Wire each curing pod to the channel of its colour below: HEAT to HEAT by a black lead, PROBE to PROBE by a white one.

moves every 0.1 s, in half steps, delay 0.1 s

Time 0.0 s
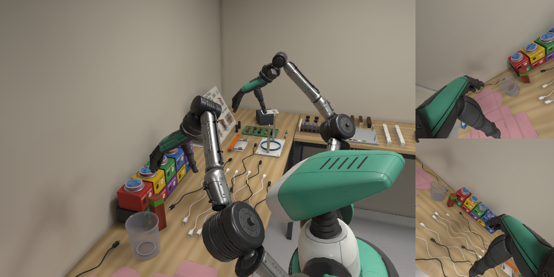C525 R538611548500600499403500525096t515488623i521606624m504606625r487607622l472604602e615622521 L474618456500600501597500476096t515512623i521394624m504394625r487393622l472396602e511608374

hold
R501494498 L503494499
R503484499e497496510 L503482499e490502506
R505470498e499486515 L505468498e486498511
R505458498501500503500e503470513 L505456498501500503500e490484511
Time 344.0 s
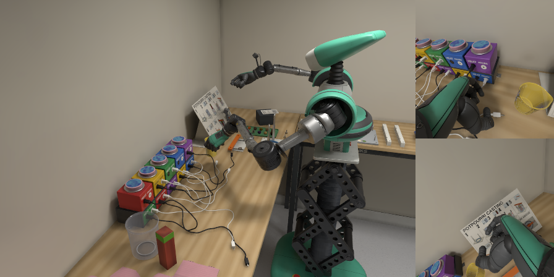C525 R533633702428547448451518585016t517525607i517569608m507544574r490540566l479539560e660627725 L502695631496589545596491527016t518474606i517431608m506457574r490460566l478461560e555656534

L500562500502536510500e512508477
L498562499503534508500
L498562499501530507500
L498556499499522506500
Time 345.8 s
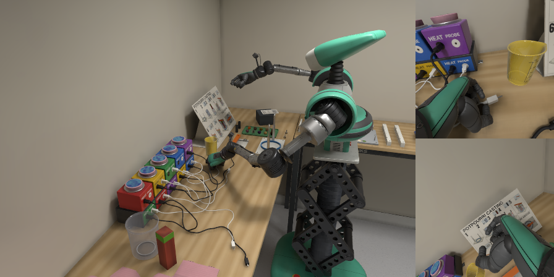C525 R533633702428547448451518585016t517525607i517569608m507544574r490540566l479539560e660627725 L503723632505589545600500490008t518469606i518437607m506457574r490460566l479461560e560662532

Lt500495498i501506498m500500498r500500498l500499498
Lt501490497i502510496m500500497r500500497l500500497
Lt501489496i502511495m500500497
Lt500490497i501509497m500500497r500500497l501500497
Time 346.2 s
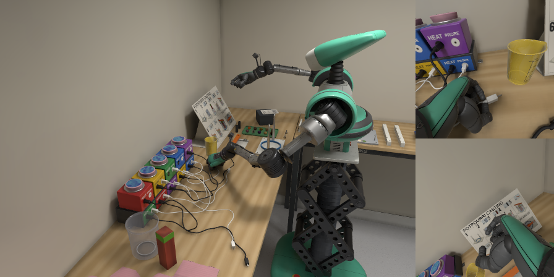C525 R533633702428547448451518585016t517525607i517569608m507544574r490540566l479539560e660627725 L503723633505589545600500490000t519464603i519445604m507457572r490460563l479461557e560662532

Lt500492497m500500497r500500497
Lt500492497i501508497m500500497l501499498
Lt500491496i501509496m500500497r500500497l500500498
Li502509496m500500497l500500498
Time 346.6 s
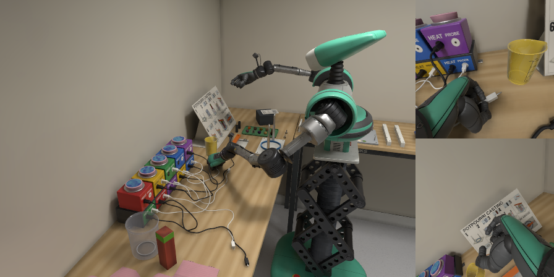C525 R533633702428547448451518585016t517525607i517569608m507544574r490540566l479539560e660627725 L503723632504589545600500490000t519462604i519446605m507456568r491460560l479460555e560662532

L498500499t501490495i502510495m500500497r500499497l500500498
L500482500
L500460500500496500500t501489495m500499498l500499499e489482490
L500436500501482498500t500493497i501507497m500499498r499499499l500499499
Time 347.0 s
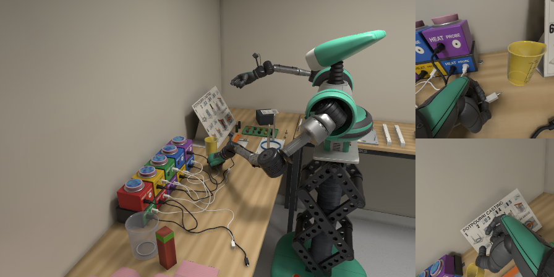C525 R533633702428547448451518585016t517525607i517569608m507544574r490540566l479539560e660627725 L503721632504589545600500491000t519462605i519446606m507456565r491459557l479460552e560662532

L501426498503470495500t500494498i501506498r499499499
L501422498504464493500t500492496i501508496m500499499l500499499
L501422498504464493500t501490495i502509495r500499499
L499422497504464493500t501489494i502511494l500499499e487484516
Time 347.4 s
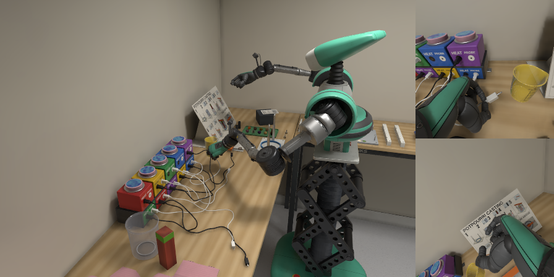C525 R533633702428547448451518585016t517525607i517569608m507544574r490540566l479539560e660627725 L503705632497588548599496513000t518462606i519447607m507455563r490458557l478459551e558659531

L496424494504464493500t501488493i502512493r500499499e484482519
L493424483504464493500t501487493i502512493e486484515
L489432472504462493500e488486510
L481442459504462493500e493484501
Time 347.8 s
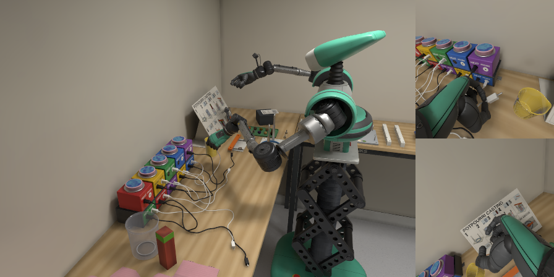C525 R533633702428547448451518585016t517525607i517569608m507544574r490540566l479539560e660627725 L501689629489587549592491538000t517461606i520447608m507455563r490457556l478458551e556656534

L475456447504464493500e496486491
L472472436504464493500t502488493i502511493
L469486433502464492500t501490494i501510494
L467496434504464493500t502491495i502509495
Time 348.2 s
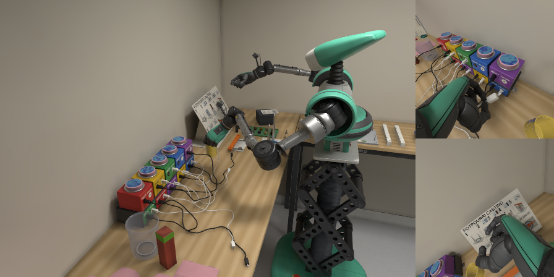C525 R533633702428547448451518585016t517525607i517569608m507544574r490540566l479539560e660627725 L496681618480586547577485561000t517461606i519447608m507455563r490457556l478458551e555654532

L464506434504462493500t501494497i501506497r500499500
L463518441504462493500
L460526446504464493500e500500500
L457540460504464493500e498502513
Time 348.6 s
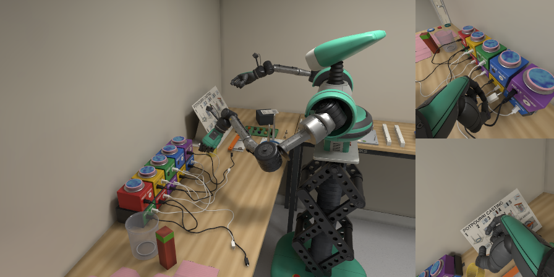C525 R533633702428547448451518585016t517525607i517569608m507544574r490540566l479539560e660627725 L488683604472586543557479580000t517462606i519447608m507455563r490457556l478458550e556654530

L457550474503464495500
L464554491503472495500t501493496i501507496
L470550502502480496500t502491495i502508495
L479538505501488498500t502490494i502509494
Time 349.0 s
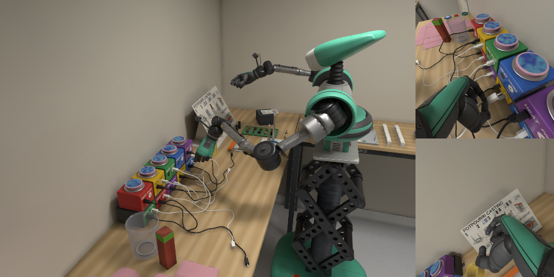C525 R533633702428547448451518585016t517525607i517569608m507544574r490540566l479539560e660627725 L479694599467586538536474590000t517462606i519447608m507455563r490457556l478458550e555656535

L487524504t502489494i502511494
L493510501t501490494i500510494
Lt501493496i500506496
Li500506496
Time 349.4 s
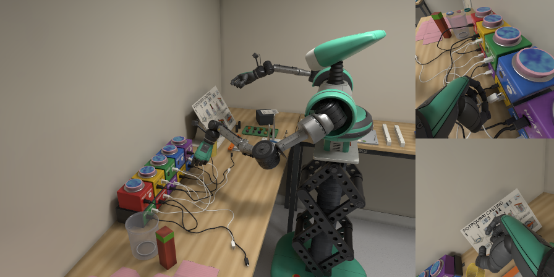C525 R533633702428547448451518585016t517525607i517569608m507544574r490540566l479539560e660627725 L477699599466586537532474591000t517462607i521447608m507455563r490457556l478458550e555657539

hold
hold
hold
L497500501496500494500
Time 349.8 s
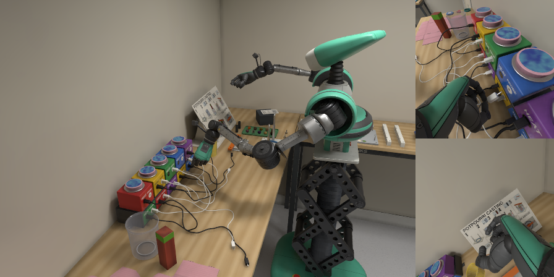C525 R533633702428547448451518585016t517525607i517569608m507544574r490540566l479539560e660627725 L477699599466586537533474591000t517462606i520447608m507455563r490457556l478458550e555657539

L493500501494500486500
L490500502494500481500
L489500499494500481500
L489500499494500481500
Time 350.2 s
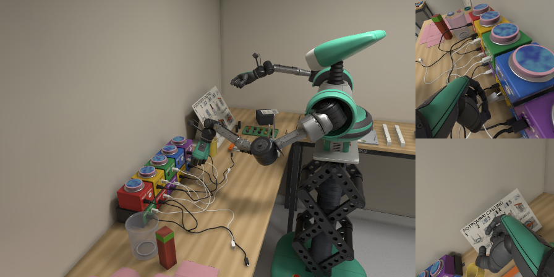C525 R533633702428547448451518585016t517525607i517569608m507544574r490540566l479539560e660627725 L475699599475591534530474592000t517462606i520447608m507455563r490457556l478458550e554655544

L491500500493500483500
hold
L500498500497500496500
L500498500
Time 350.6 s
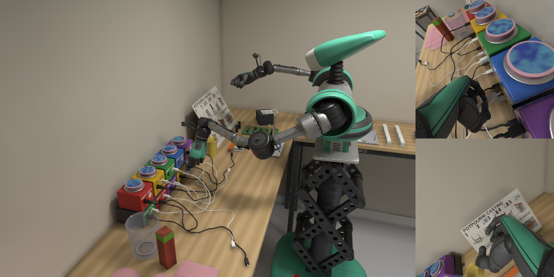C525 R533633702428547448451518585016t517525607i517569608m507544574r490540566l479539560e660627725 L474699599484594530527474593000t517462606i520447608m507455563r490457556l478458550e552651550

hold
hold
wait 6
L498496504
L499494506
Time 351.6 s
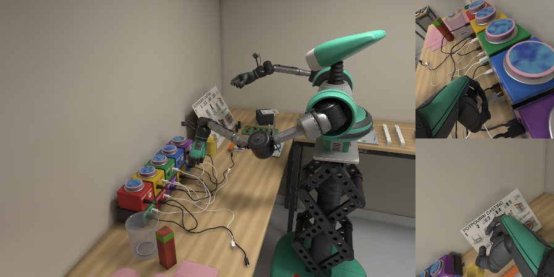C525 R533633702428547448451518585016t517525607i517569608m507544574r490540566l479539560e660627725 L474699599484594530527475593000t517462606i520447608m507455563r490457556l478458550e552651551

L497494505
L495498504
L494500504
L492500503
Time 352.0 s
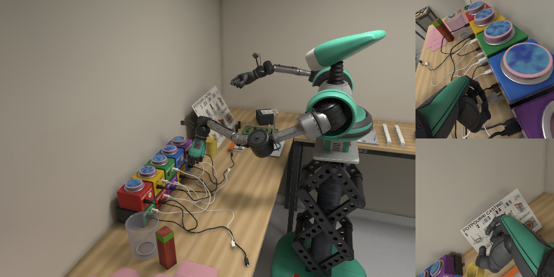C525 R533633702428547448451518585016t517525607i517569608m507544574r490540566l479539560e660627725 L473698600484594530527475593000t517462606i520447608m507455563r490457556l478458550e551650552

L492498503
L495496502
L496492500i501507495
L496490498t502491496i501509495
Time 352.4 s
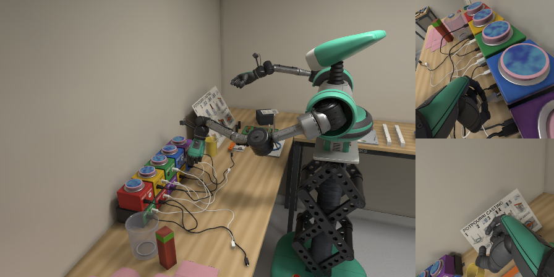C525 R533633702428547448451518585016t517525607i517569608m507544574r490540566l479539560e660627725 L472698601485594530527475593000t517462606i520447608m507455563r490457556l478458550e551649554

L495490497t502490495i501510494
L494488499t502488494i501511493
L492488498t503487493i502512492
L492488498t503486492i502514491
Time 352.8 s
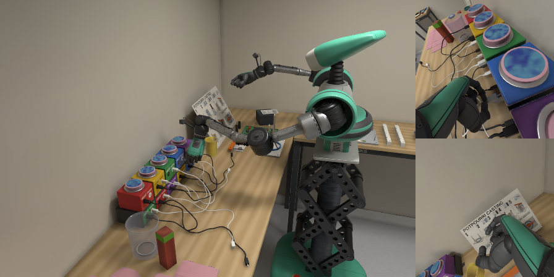C525 R533633702428547448451518585016t517525607i517569608m507544574r490540566l479539560e660627725 L472697600485594530527475593000t516461607i520446609m507455563r490457556l478458550e551649554

L493492501
L495496502
Lt503487493i503512492
L496498500t503486492i503513491
